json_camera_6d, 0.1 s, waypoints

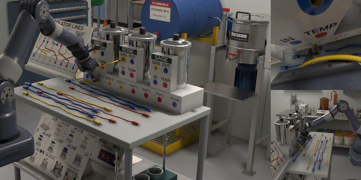R -202 -64 2185, 34 69 64, 73 24 -64, 23. Base. Camera 703, 2 -95 -32
{"arm": {"position": [-0.202, -0.064, 2.185], "rotation": [0.592, -0.688, 0.419, 0.729, 0.236, -0.643], "gripper": 0.023}, "base": [0.000, 0.000, 0.000]}

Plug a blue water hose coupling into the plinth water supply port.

{"arm": {"position": [-0.210, -0.137, 2.150], "rotation": [0.597, -0.687, 0.415, 0.727, 0.243, -0.642], "gripper": 0.023}, "base": [0.000, 0.000, 0.000]}
